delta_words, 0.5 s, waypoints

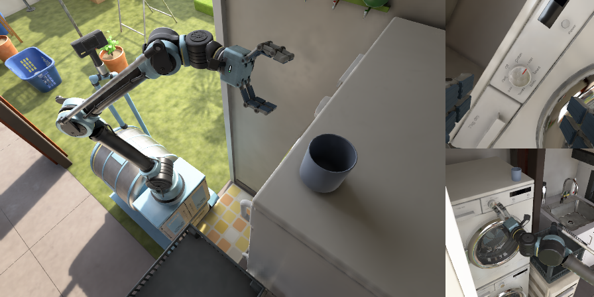R 105 414 434, 77 0 -63, -22 94 -27, 120. Camera 1168, -6 84 54, 100 7 0

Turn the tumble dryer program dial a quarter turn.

R left 27 away 23 tipaway 0
